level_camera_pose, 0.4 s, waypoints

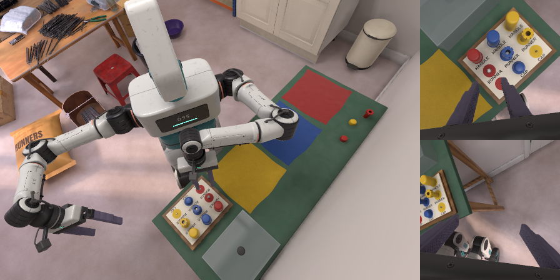R -460 792 69, 40 92 -7, -90 37 -24, 128. L -100 807 220, 5 97 -24, -98 0 -18, 46. Base. Camera 1702, -9 89 45, 100 10 0
R385698267540592493410537476128 L475702305505597476402500482046 B500500500

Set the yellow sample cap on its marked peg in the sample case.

L512702322511597478408501460046
